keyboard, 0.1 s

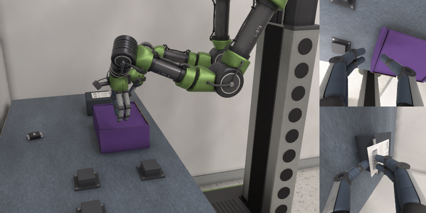R -201 513 1524, -79 57 -20, -56 -82 -14, 13, tips 0 -17 145, 12 14 147, -12 14 147. L -135 441 1083, 0 100 0, -44 0 90, 34, tips 0 26 146, 12 -25 147, -12 -25 147. Base. Camera 594, 0 36 93, 100 0 0

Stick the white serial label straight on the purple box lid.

R> x8 thumb 0 1 0 index 0 -1 0 middle 0 -1 0
